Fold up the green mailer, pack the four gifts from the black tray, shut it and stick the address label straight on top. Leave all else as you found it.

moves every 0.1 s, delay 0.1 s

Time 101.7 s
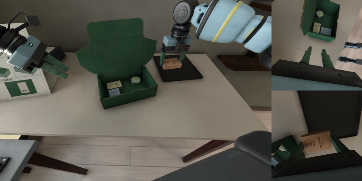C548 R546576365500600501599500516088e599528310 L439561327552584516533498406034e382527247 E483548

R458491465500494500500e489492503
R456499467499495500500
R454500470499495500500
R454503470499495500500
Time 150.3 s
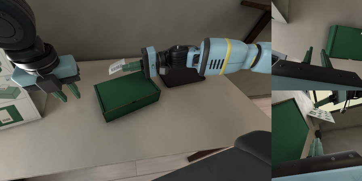C548 R491563336402517490483402499000e610534305 L453564302497600508593500537028e392510251 E483548

R536504473500489502500e522502484 L516499512497495499500
R532507476500490502500 L515499512497496498500
R521514483 L513500510498496498500
R510521491500497500500 L511500508498497499500
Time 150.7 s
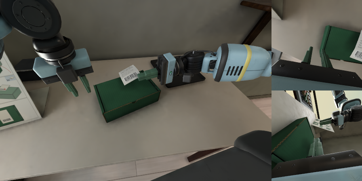C548 R504564325404515476486401496000e620536298 L459564306498600504591500542028e399510258 E483548

R504522495 L510499508498498499500
R502521496 L509499508498498499500
R501514498 L506500505499498500500
hold
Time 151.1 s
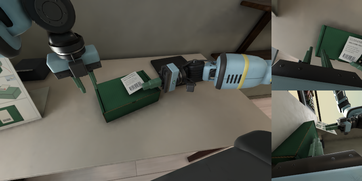C548 R509574321405514472486401496000e622540297 L464564311500600500588500547028e404511261 E483548

hold
hold
hold
hold
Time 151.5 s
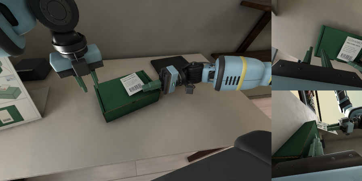C548 R509575321405514472486401496000e622541297 L465564311500600500588500547028e405511262 E483548

L499499500
hold
hold
hold
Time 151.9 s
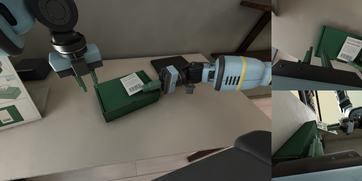C548 R509575321405514472486401496000e622541297 L464564311500600500588500547028e405511262 E483548

R500500499499500502500 L507502508e510498505
R500501499499500503500 L516504518499500499500e521500512
R500501500499499503500 L527506528498500499500
R500501500499499503500 L533507535498500499500
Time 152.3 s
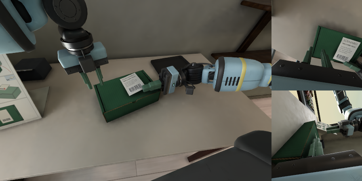C548 R509575321405511472489401496000e622542297 L469564316501600499588500548028e409510264 E483548

R500501499499499503500 L536508538498500499500
R500501499499499503500 L536508538498500499500
L534509535498500499500
L525508527499500499500
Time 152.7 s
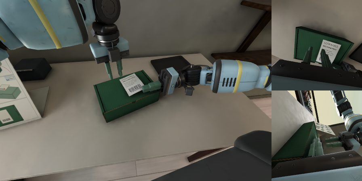C548 R509575320405507470493400498000e621543297 L484568332502600495588500547028e431516274 E483548

L512505513
hold
hold
hold
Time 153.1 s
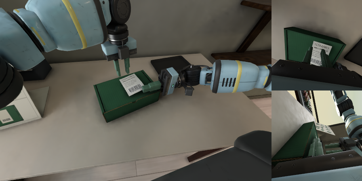C548 R509575320405507470493400498000e621544297 L489570337503600494588500547028e444520277 E483548

L504506507507500503500
L507512512513500507500e502495498
Re499497501 L507516511513500507500e502496499
L504516508509500505500
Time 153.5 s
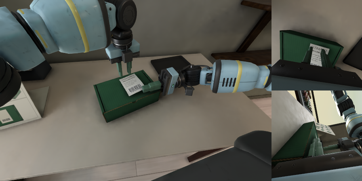C548 R509575320405507470493400498000e621543297 L491573340496600506588500547028e444519277 E483548

L501514504505500502500
L500511501
L500508500
L500507500
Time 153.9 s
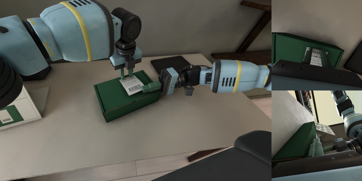C548 R509575320405507470493400498000e621543297 L491578342494599512588500547028e444520277 E483548

L500505500
hold
hold
R501497500500500498514
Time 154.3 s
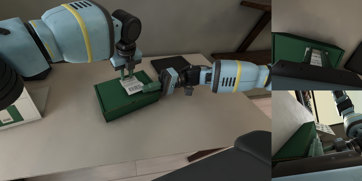C548 R509576321405507471493400498000e621543298 L491579342494599512588499547028e444521277 E483548

R502495501501500497500
R509496504501500497500
R517497506501500497500
R521496506
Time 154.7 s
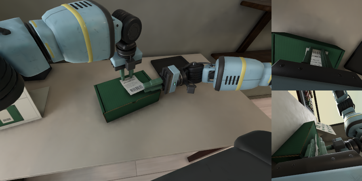C548 R511574322405511471489401497014e622541297 L492579342494599512588499547028e444521277 E483548

R524493506501499498500
R527487509
R530481510 L498503501
R530481510 L498497501
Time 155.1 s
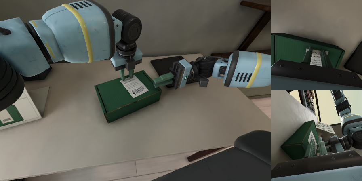C548 R522570325405514470487401496014e627539292 L492579342494599512588499548028e444521277 E483548

R525483509 L500490499
R514490504 L506488489
R504496501 L511492479e493487496
Re499496501 L511500480
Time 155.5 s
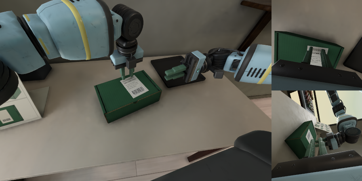C548 R531564327406514470487401496014e631537287 L493576338494599512588499547028e443519277 E483548

L508507486
L504511493
L501512497
L500501499
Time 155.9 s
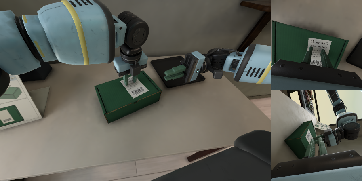C548 R530564327406514470487401496014e631537288 L496579333494599513588500548028e441517276 E483548

L501490498
L506487489
L511492479
L511500479
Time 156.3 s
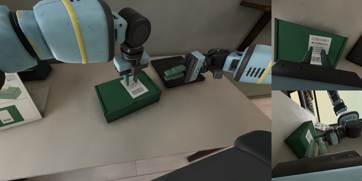C548 R530564327406514470487401496014e631537288 L498576330494599512588500547028e441516276 E483548

L508507486
L504510493
L501509497
L500507500
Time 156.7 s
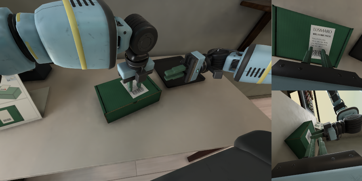C548 R530564327406514470487401496014e631537288 L501579325494599512588500547028e440515275 E483548

L500507500
L500505500
hold
hold
R500498500500500500540 L500493500
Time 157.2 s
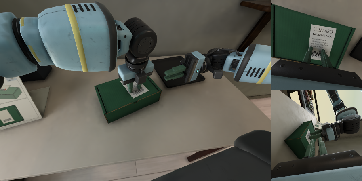C548 R530564327406514470487401496014e631537288 L500580325494599513588500548028e440517276 E483548

R500495500500500500540 L500481499e501488496
R500494500500500500540 L496473493e494481493
R501494500 L492473483499500500532
R500493500 L486474472498500499500
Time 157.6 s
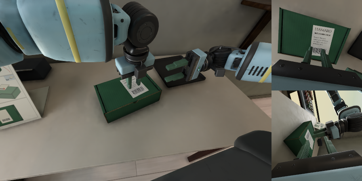C548 R531562327406514470487401496055e631537287 L499571322494599512588500547028e439512274 E483548

R500495500 L482478463497500499500
R499494500 L480479459497500498500
R500495500 L481480460497500498500e468484483
R500497500 L484483467497500499500e476488486
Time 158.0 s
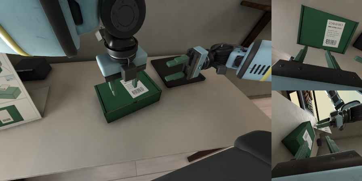C548 R531559327406514470487401496059e632536287 L492562307496600509588499547060e426505269 E483548

L489488476e483497492
L494494487
hold
L500500500499500500500
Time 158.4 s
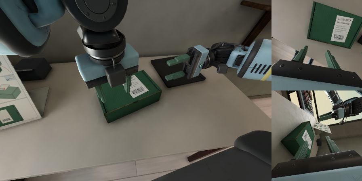C548 R531559327406514470487401496059e632535287 L488557298497600507588500547060e418502264 E483548

hold
L501501501500500500468
L504504507
L509508515501498500500
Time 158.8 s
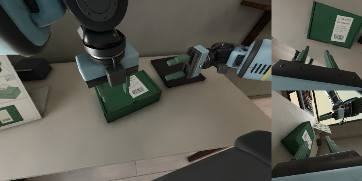C548 R531559327406514470487401496059e632535287 L488557299497600507588500547044e418502265 E483548

L514514525501497501500
L518518533502497502500
L521520536502496502500
L521520536503496501500
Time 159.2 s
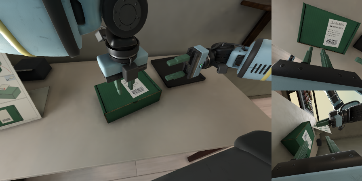C548 R531559327406514470487401496059e632535287 L495564310495600508586500551028e427506269 E483548

L520520535503496501500
L518520532503497501500
L512522521e521513506
L505522510e509508503
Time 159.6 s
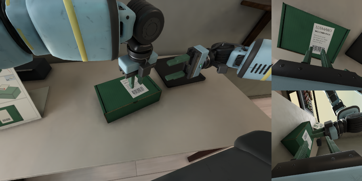C548 R531559327406514470487401496059e632535287 L503573324492599511583500556028e441513275 E483548

L501518503e502507502
L500513500
L499508499500501500500
L498502499500503500500
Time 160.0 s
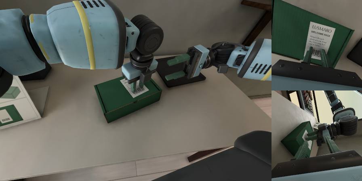C548 R531558327406514470487401496059e632535286 L503579325492599512583500555028e444516276 E483548

L497502499500504500500
L497502499500504500500
L496502499500504500500
L496502499500504500500
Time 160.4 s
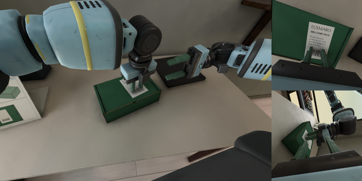C548 R531558327406514470487401496059e632535287 L502579325493599512586500551028e442516276 E483548

hold
hold
hold
L498491499
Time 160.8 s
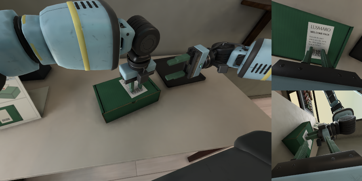C548 R531558327406514470487401496059e632535287 L502579325494599512588500548028e441516276 E483548

L496480497500501500532
L493473490
L489474481499500499500
L484476471498499499500e474480489
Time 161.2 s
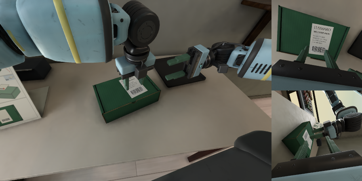C548 R531558327406514470487401496059e632535286 L500571321494599512588500548059e438512274 E483548

L481478463497500499500
L481479459497500499500
L481481460497500499500
L484484468497500499500
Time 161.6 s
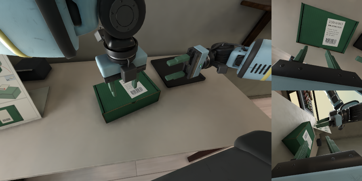C548 R531559327406514470487401496059e632536287 L492562306496599509588499548060e426505269 E483548

L488488477
L494494487
L499498496499500500500
hold
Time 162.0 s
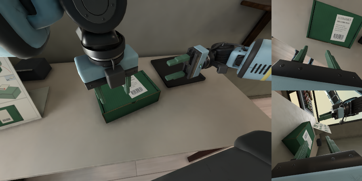C548 R531559327406514470487401496059e632536287 L488557297497600507588500548060e418502265 E483548

L500501500
hold
hold
hold
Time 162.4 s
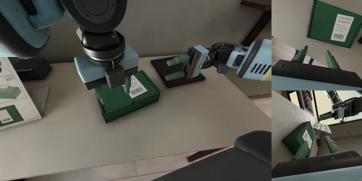C548 R531559327406514470487401496059e632536287 L488558297497600506588500548060e418502265 E483548

hold
hold
hold
hold
